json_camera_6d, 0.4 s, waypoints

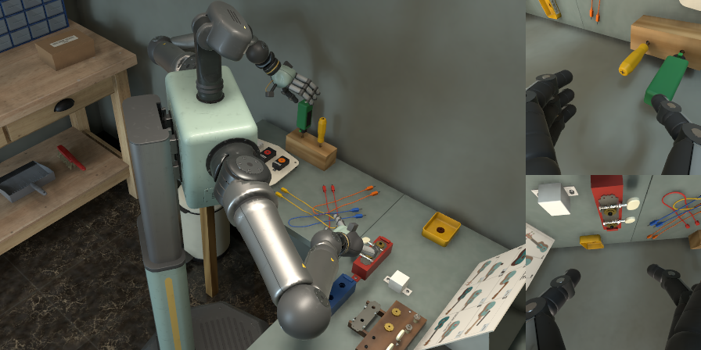R 278 185 1560, 52 5 85, -75 -45 49, 79, tips 0 -49 145, 23 103 129, 0 48 146, -23 98 133. L 141 -267 1913, 68 59 43, -51 -3 86, 92, tips 0 55 145, 23 -54 147, 0 -54 146, -23 -54 147. Base. Camera 1346, 2 -75 -66
{"right": {"position": [0.278, 0.185, 1.560], "rotation": [-0.406, 0.892, 0.200, -0.749, -0.450, 0.485], "gripper": 0.079, "thumb": [0.000, -0.049, 0.145], "index": [0.023, 0.103, 0.129], "middle": [0.000, 0.048, 0.146], "ring": [-0.023, 0.098, 0.133]}, "left": {"position": [0.141, -0.267, 1.913], "rotation": [-0.517, 0.808, -0.283, -0.514, -0.029, 0.858], "gripper": 0.092, "thumb": [0.000, 0.055, 0.145], "index": [0.023, -0.054, 0.147], "middle": [0.000, -0.054, 0.146], "ring": [-0.023, -0.054, 0.147]}, "base": [0.000, 0.000, 0.000]}

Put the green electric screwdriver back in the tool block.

{"done": true}
